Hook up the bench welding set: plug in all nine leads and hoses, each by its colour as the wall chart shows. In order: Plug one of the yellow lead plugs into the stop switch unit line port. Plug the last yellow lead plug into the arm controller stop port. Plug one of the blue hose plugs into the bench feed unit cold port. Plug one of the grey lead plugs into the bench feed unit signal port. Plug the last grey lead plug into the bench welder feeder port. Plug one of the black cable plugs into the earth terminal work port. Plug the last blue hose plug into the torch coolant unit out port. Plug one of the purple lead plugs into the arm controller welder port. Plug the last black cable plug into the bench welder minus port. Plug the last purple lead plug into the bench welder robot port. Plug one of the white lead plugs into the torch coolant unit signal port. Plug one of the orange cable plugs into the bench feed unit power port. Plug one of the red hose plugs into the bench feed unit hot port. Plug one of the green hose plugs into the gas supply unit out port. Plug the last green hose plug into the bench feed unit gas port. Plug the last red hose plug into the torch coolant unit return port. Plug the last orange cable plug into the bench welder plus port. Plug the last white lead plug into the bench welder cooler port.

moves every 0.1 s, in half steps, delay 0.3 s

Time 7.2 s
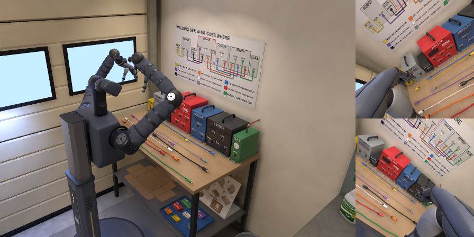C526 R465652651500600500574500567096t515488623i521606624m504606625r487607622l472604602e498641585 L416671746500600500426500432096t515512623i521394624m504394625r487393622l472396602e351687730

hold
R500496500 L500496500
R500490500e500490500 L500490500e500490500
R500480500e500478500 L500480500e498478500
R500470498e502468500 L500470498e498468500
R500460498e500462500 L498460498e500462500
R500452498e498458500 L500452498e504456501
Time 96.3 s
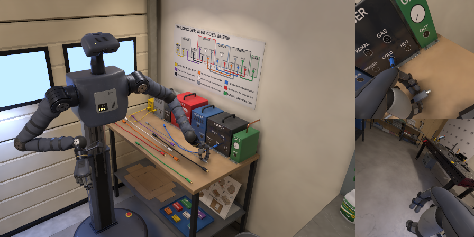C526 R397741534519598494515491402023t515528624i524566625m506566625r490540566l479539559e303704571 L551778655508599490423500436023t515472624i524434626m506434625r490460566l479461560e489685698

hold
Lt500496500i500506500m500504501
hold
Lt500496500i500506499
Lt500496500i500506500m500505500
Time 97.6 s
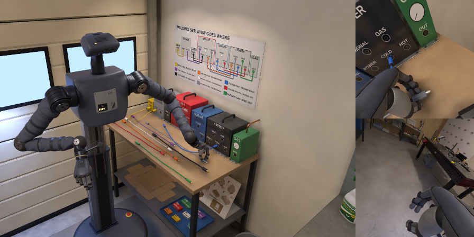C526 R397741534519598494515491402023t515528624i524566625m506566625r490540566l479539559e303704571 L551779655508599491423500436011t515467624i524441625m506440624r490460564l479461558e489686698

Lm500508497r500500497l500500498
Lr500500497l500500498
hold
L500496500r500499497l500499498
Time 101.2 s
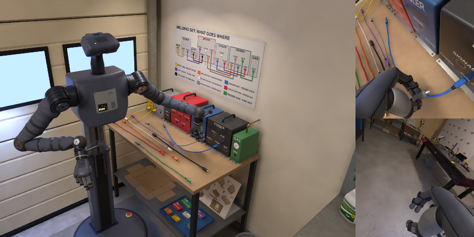C526 R397741534519598494515491402023t515528624i524566625m506566625r490540566l479539559e303704571 L547752678534590473553458426011t514466624i523442625m506440625r490457556l478459551e472690705

L498500500500500498500
hold
hold
L519498517497494503500
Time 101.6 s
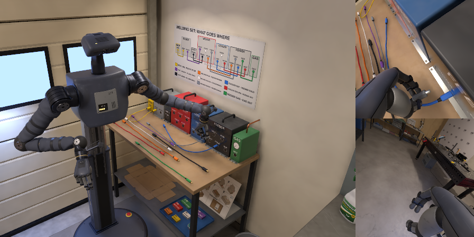C526 R397741534519598494515491402023t515528624i524566625m506566625r490540566l479539559e303704571 L555752684536590476558458431011t514466624i523442625m506440625r490457556l478459551e477689703

L536498533494488509500
L536498531494492507500
L526500522
L515498514
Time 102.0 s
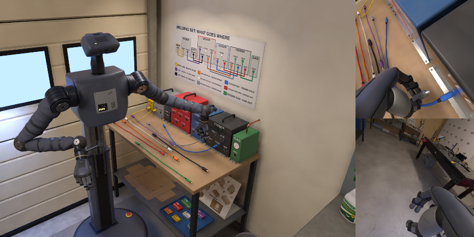C526 R397741534519598494515491402023t515528624i524566625m506566625r490540566l479539559e303704571 L557752687536590475561458433011t514466624i523442625m506440625r490457556l478459551e481688701

L508498508
L507498506
L507500506
L508500508
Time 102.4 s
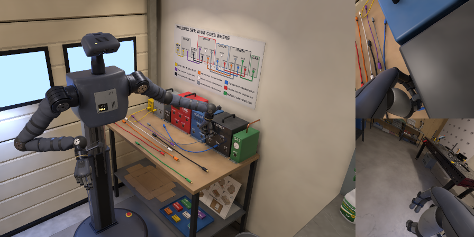C526 R397741534519598494515491402023t515528624i524566625m506566625r490540566l479539559e303704571 L562752691534590474564458435011t514466624i523442625m506440625r490457556l478459551e484687700

L508500508
L507500506
hold
hold
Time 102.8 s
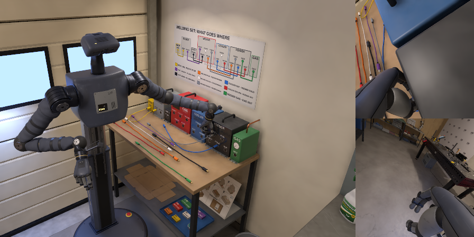C526 R397741534519598494515491402023t515528624i524566625m506566625r490540566l479539559e303704571 L563752693534590474564458435010t513466624i523442625m506440625r490457556l478459551e485687700

hold
L509498504t506473489i498513495m499513494
L515496507t506470486i498515494m499515492
L517496508t507469486i498516494m499516492
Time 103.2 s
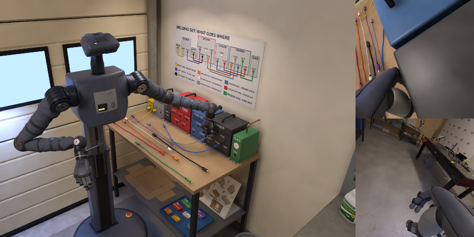C526 R397741534519598494515491402023t515528624i524566625m506566625r490540566l479539559e303704571 L564752693534590474564458435010t513466624i523442625m506440625r490457556l478459551e486687700

L519498508
L521498509
L522498509
hold
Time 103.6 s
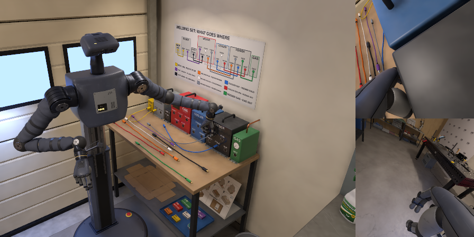C526 R396741534519598494515491402023t515528624i524566625m506566625r490540566l479539559e303704571 L565752693533591474564458435009t512465623i525442625m505440625r490457556l478459551e487686699

Lt510470486i495517493
hold
hold
L500500500
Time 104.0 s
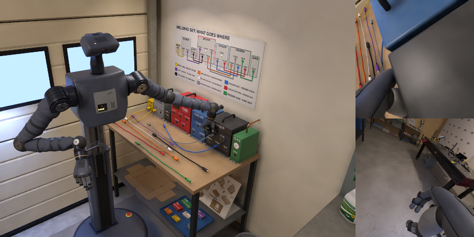C526 R396741534519598494515491402023t515528624i524566625m506566625r490540566l479539559e303704571 L566752694533591474564458436009t511465623i525442626m505440625r490457556l478459551e488686698

L489500495t511473489i497516493m500515493e485500513
L489502495t510476490i497515494m500513494
Lt509477491i497514495m500512495
Lt508478491i497513495m501511495
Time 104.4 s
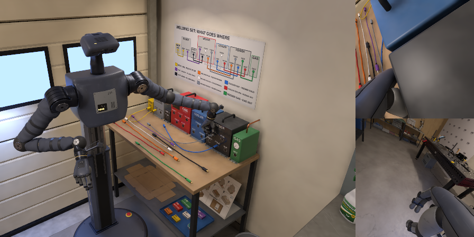C526 R397741534519598494515491402023t515528624i524566625m506566625r490540566l479539559e303704571 L566752694534590475564458435010t512465624i524441626m505440625r490457556l478459551e487686700

Lt507478492i498512495m500510495
Lt505481493i498511496m500509496
Lt502491498i499505499m499504499
Lt499500500i499500500m500499500
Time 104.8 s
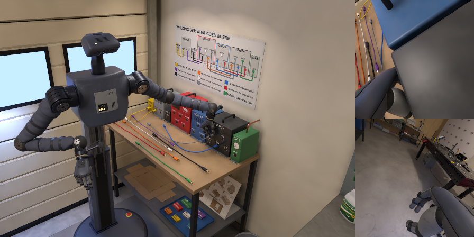C526 R397741534519598494515491402023t515528624i524566625m506566625r490540566l479539559e303704571 L565752693535590475563458435010t515466624i524442626m506441625r490457556l478459551e486686700

Lt500501500i500498500m500498500
Lt500502500i500497500m500497500
Lt500503500i500496500m500496500
Lt500504500i500494500m500496500r500501502l500501502
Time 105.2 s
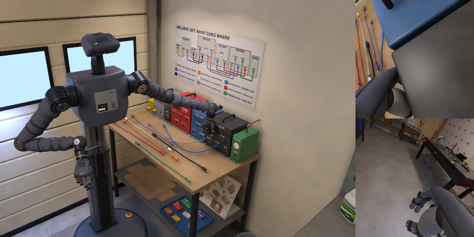C526 R397741534519598494515491402023t515528624i524566625m506566625r490540566l479539559e303704571 L565752693534590475563458435013t515468625i524441626m506439625r490457556l478459551e486686700

Lt500503500r500502506l500502505
Lt500501500r500501504l500501504
Lr500503504
Lr500502504l501500502
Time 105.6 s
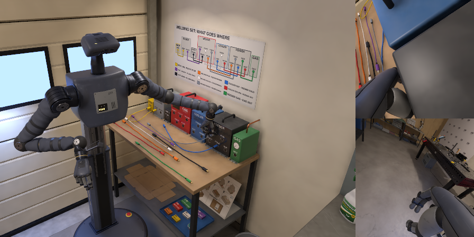C526 R397741534519598494515491402023t515528624i524566625m506566625r490540566l479539559e303704571 L564752693534590475564458435022t515472625i524435626m506435625r490458557l478459552e486686700

Lm501500500
Ll500500502
L496492501r500500502l500500502
L489480502r500499502
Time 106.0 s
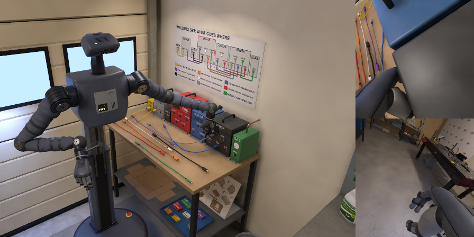C526 R397741534519598494515491402023t515528624i524566625m506566625r490540566l479539559e303704571 L564752693534590475564458435024t515473625i524434626m506434625r490461563l479460556e486686700

L475474494
L462470485l500500501
L449474472
L438480459
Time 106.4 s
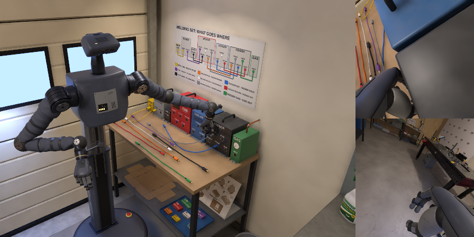C526 R397741534519598494515491402023t515528624i524566625m506566625r490540566l479539559e303704571 L563749693534590475563458435023t515473625i524434626m507434625r490460566l478460559e483686702

L450488466e465508510
L479496485e487500505
Le500498502
hold
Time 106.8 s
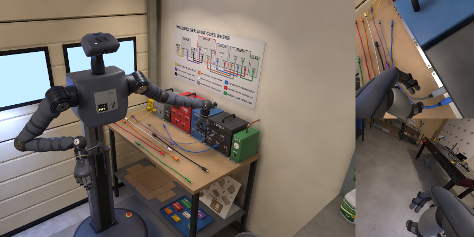C526 R397741534519598494515491402023t515528624i524566625m506566625r490540566l479539559e303704571 L551744687535590475563458435023t515473625i524434626m507434625r490460566l478460559e474688705

hold
hold
L486498480502516500500
L472498463505532503500
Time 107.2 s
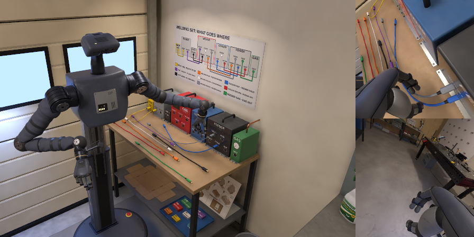C526 R397741534519598494515491402023t515528624i524566625m506566625r490540566l479539559e303704571 L550744686534590475564458435023t515473625i524434626m507434625r490460566l478460559e474688706

L467498456507536504500
L470498454507536504500
L470498454507538504500
L470498454506538501500e502484511
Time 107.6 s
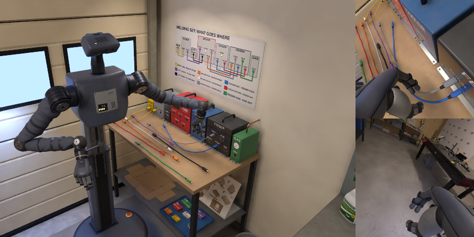C526 R397741534519598494515491402023t515528624i524566625m506566625r490540566l479539559e303704571 L546744681529592472553460425023t515473625i524434626m507434625r490460566l478460559e473687707

L470498452506536501500e508482508
L470498450506536501500
L473498449506538499500
L472498451508536500500
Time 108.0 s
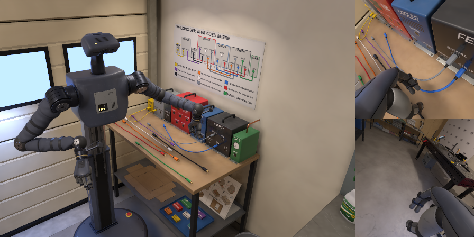C526 R397741534519598494515491402023t515528624i524566625m506566625r490540566l479539559e303704571 L539743670519594470530466411023t515473625i524434626m507434625r490460566l478460559e474684709

L472498451508536500500
L473498449506538499500e528484496
L473498447506536499500e532482495
L473498447506536499500
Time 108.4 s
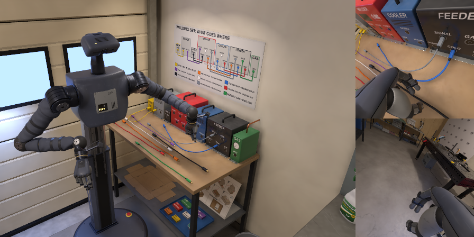C526 R397741534519598494515491402023t515528624i524566625m506566625r490540566l479539559e303704571 L532743659511595472504472404023t515473625i524434626m507434625r490460566l478460559e477681708

L475498447505536497500
L473498449505536497500
L473498449505538497500
L473498447505538495500
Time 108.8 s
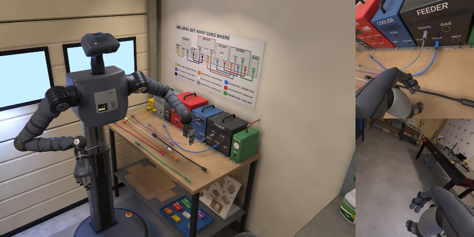C526 R397741534519598494515491402023t515528624i524566625m506566625r490540566l479539559e303704571 L526743648505597475477477406023t515473625i524434626m507434625r490460566l478460559e484678706

L473498447505536495500e535500473
L473498447505536495500
L473498447503536495500
L471498448503538495500
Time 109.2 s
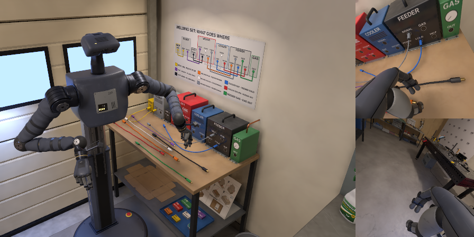C526 R397741534519598494515491402023t515528624i524566625m506566625r490540566l479539559e303704571 L519743636501598478450482415023t515473625i524434626m507434625r490460566l478460559e492678701

L470498450503538495500
L470498450503536495500
L470498450503536495500
L468498450501536494500
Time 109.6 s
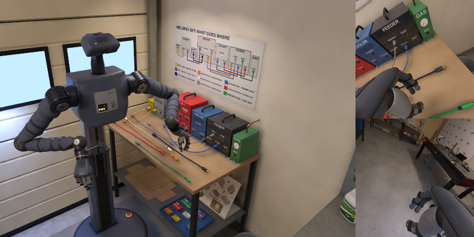C526 R397741534519598494515491402023t515528624i524566625m506566625r490540566l479539559e303704571 L513742625500598482428488432023t515473625i524434626m507434625r490460566l478460559e495683695

L470498452501536494500
L468498452501538494500
L468498454500538492500
L467500456500536492500e505514479
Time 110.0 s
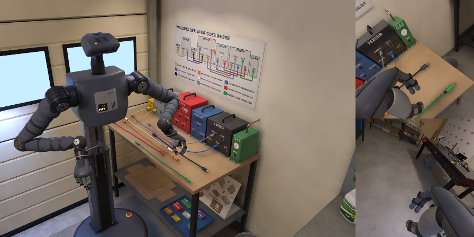C526 R397741534519598494515491402023t515528624i524566625m506566625r490540566l479539559e303704571 L507742614500599484411493454023t515473625i524434626m507434625r490460566l478460559e495689689

L465500457499536494500
L462498460499536494500
L453498471497536493500
L445498481497538493500
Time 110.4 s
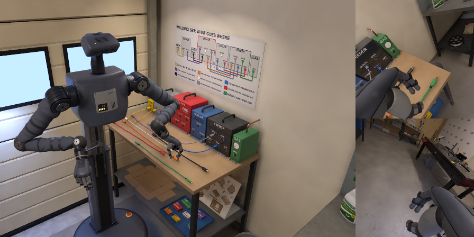C526 R397741534519598494515491402023t515528624i524566625m506566625r490540566l479539559e303704571 L500741605501599485402498478023t515473625i524434626m507434625r490460566l478460559e495692685

L436498493497538493500
L432498501497536493500
L434500499497536495500
L442500493495534495500
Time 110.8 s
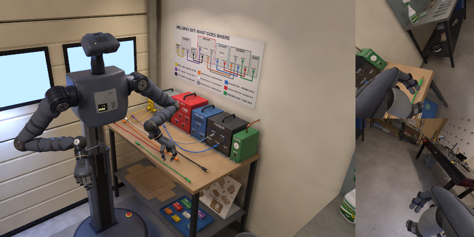C526 R397741534519598494515491402023t515528624i524566625m506566625r490540566l479539559e303704571 L488741598502599484401504510023t515473625i524434626m507434625r490460566l478460559e494695683

L464500494497522497500e502498500
hold
hold
hold
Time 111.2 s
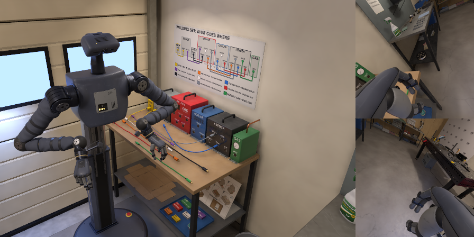C526 R397741534519598494515491402023t515528624i524566625m506566625r490540566l479539559e303704571 L475741597502598481407509535023t515473625i524434626m507434625r490460566l478460559e492695685

hold
hold
B496500501
B484500505
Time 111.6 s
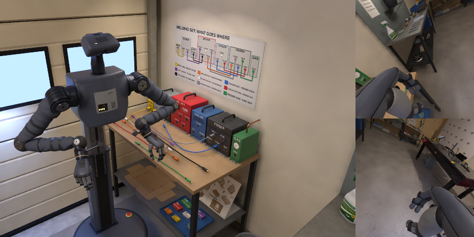C526 R397741534519598494515491402023t515528624i524566625m506566625r490540566l479539559e303704571 L475741597502598481407509536023t515473625i524434626m507434625r490460566l478460559e493695685

B469500509
B456499513
B450499515
B450499514
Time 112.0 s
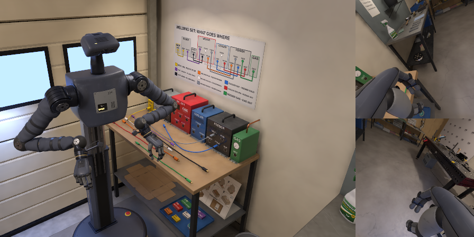C526 R394741538518598495517492402023t515528624i524566625m506566625r490540566l479539559e299704575 L472741602501598481407508535023t515473625i524434626m507434625r490460566l478460559e488695691

B457500512
B469500509
L506502491 B485500505
B497500503
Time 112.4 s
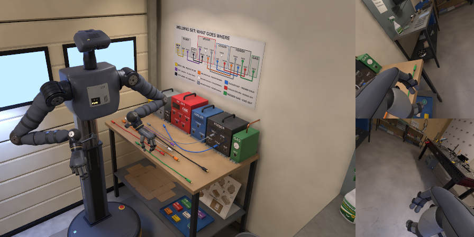C526 R383740557519598495521491403023t515528624i524566625m506566625r490540566l479539559e288704587 L457740624503598480405509531023t515473625i524434626m507434625r490460566l478460559e471695712

B501500505
B500500509
B500500514
B500500519
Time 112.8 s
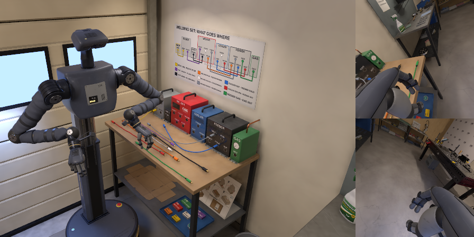C526 R382741559519598495522491403023t515528624i524566625m506566625r490540566l479539559e286704589 L455741627503598481405509529023t515473625i524434626m507434625r490460566l478460559e468695715

B500500523
B500500527
B500500531
B500500536
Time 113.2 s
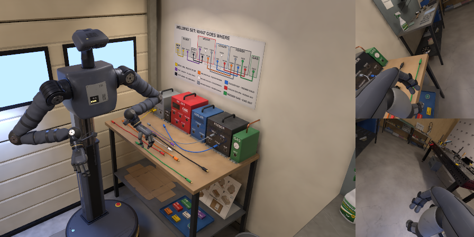C526 R387741560519598496528491404023t515528624i524566625m506566625r490540566l479539559e289704584 L456741632504598481403509524023t515473625i524434626m507434625r490460566l478460559e464695721

B500500539
L499500504 B500500543
R502500500 B500500547
B500500551
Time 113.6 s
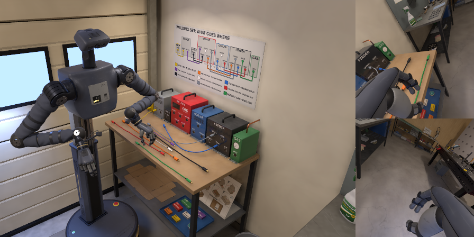C526 R396741562520598499538491408023t515528624i524566625m506566625r490540566l479539559e297704576 L457741641506598481401509513023t515473625i524434626m507434625r490460566l478460559e455695731

B500500554
B500500557
B500500560
B500500564
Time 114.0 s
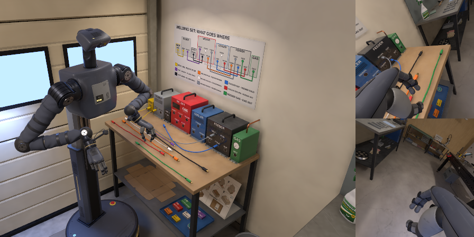C526 R409741567520598502551491415023t515528624i524566625m506566625r490540566l479539559e308704566 L457741655509598483400509498023t515473625i524434626m507434625r490460566l478460559e441694743

B500500567
B500500569
B500500571
B500500574
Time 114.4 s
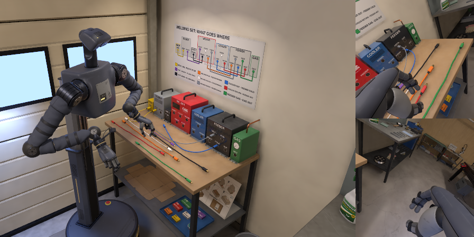C526 R421741575519598505565491424023t515528624i524566625m506566625r490540566l479539559e320704558 L454741670512598484402509481023t515473625i524434626m507434625r490460566l478460559e427694752

B500500577
B500500578
B500500580
B500500582
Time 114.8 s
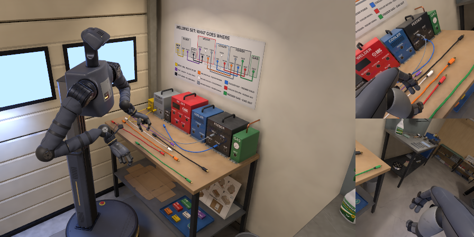C526 R438741590517598509582491443023t515528624i524566625m506566625r490540566l479539559e347704548 L446741690515598488410509457023t515473625i524434626m507434625r490460566l478460559e395694764

B500500583
B500500584
B500500585
B500500586
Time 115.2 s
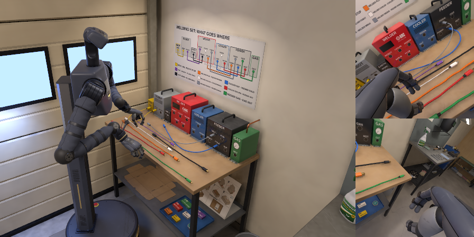C526 R449741609514598513593491465023t515528624i524566625m506566625r490540566l479539559e372704545 L432741708518598492423509436023t515473625i524434626m507434625r490460566l478460559e365694767

B500500586
B500500586
B500500586
B500500586
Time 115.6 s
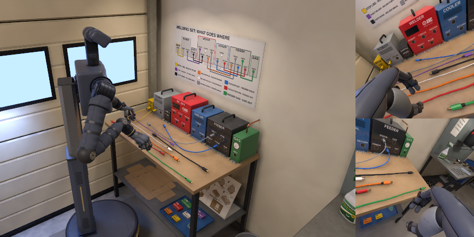C526 R456741628511598516599491488023t515528624i524566625m506566625r490540566l479539559e391704548 L417741721519598496440509421023t515473625i524434626m507434625r490460566l478460559e341694763

B500500586
B500500585
B500500584
B500500583
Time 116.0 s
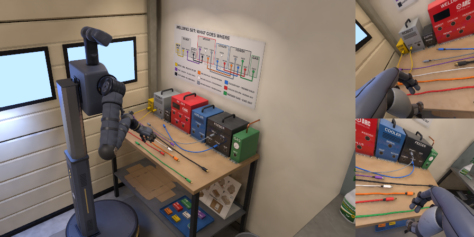C526 R457741654506598519598491517023t515528624i524566625m506566625r490540566l479539559e422704560 L393741731519598502466509406023t515473625i524434626m507434625r490460566l478460559e305694748

B500500582
B500500580
B500500578
B500500576
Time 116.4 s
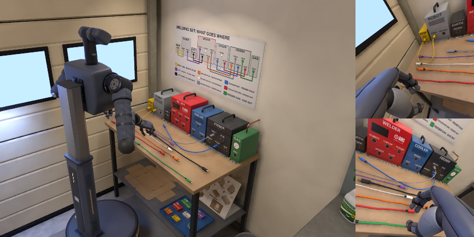C526 R452741676501598520591491541023t515528624i524566625m506566625r490540566l479539559e442704576 L370741734518598507491509401023t515473625i524434626m507434625r490460566l478460559e281694728

B500500574
B500500571
B500500568
B500500566
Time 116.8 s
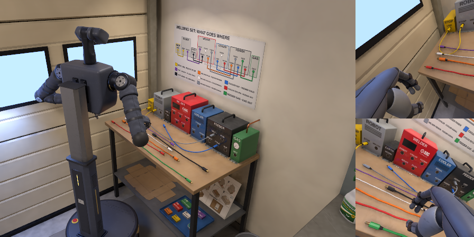C526 R444741693497598519580491559023t515528624i524566625m506566625r490540566l479539559e453704590 L352741732517598510511509401023t515473625i524434626m507434625r490460566l478460559e268694711

B500500563
B500500560
B500500556
B500500553
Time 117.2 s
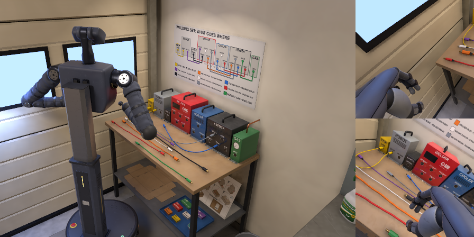C526 R433741707493598518566491575023t515528624i524566625m506566625r490540566l479539559e463704610 L334741727514598514532509406023t515473625i524434626m507434625r490460566l478460559e256694688

B500500550
B500500546
B500500542
B500500538
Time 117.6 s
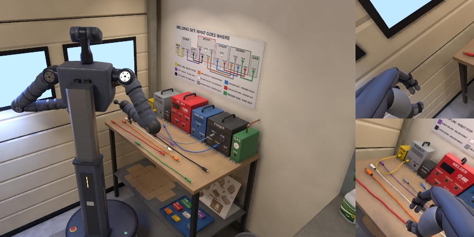C526 R420741718489598516551491586023t515528624i524566625m506566625r490540566l479539559e469704630 L320741719511598516549509413023t515473625i524434626m507434625r490460566l478460559e250694663

B500500534
B500500530
B500500526
L502500500 B500500522
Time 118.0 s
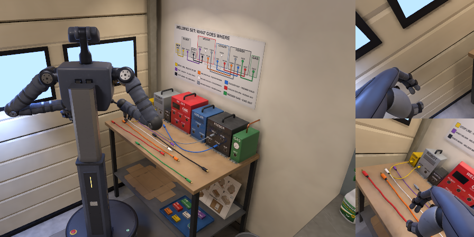C526 R411741723488598515540491591023t515528624i524566625m506566625r490540566l479539559e470704642 L311741712509598517559509420023t515473625i524434626m507434625r490460566l478460559e249694649

B500500518
R502500498 B500500513
B500500508
B500500504
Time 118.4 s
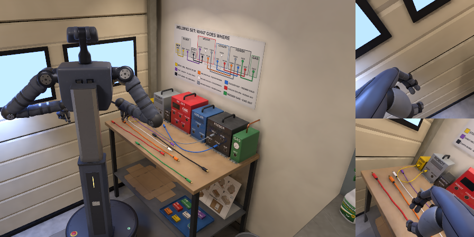C526 R406741726487598514534491594023t515528624i524566625m506566625r490540566l479539559e470704648 L308741709508598518564509424023t515473625i524434626m507434625r490460566l478460559e249695642

hold
hold
R505502505500502500500
R530514530500512502500
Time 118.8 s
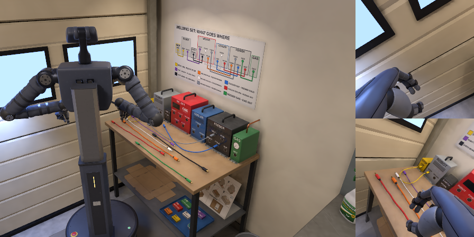C526 R405741727486598514532491594023t515528624i524566625m506566625r490540566l479539559e470704651 L306741707508598518566509425023t515473625i524434626m507434625r490460566l478460559e249695638

R557524556497524503500
R568530569497528503500
R572530572499528504500e506504528
R570530569499530504500e503506531
